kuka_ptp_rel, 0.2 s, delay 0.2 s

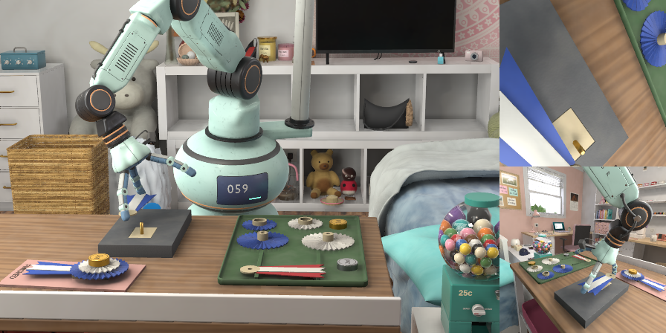R joints 46 41 88 36 66 -80, 406 -283 93, 15 49 -86, 96 15 25, 142, tips 0 -105 130, 88 50 135, -91 53 132. Torso joints 241. Camera 2227 -486 599, -95 22 -23, 23 97 -2

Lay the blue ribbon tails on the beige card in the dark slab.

PTP_REL {A1 0.08, A2 -0.01, A3 -0.02, A4 -0.03, A5 0.06, A6 -0.05}
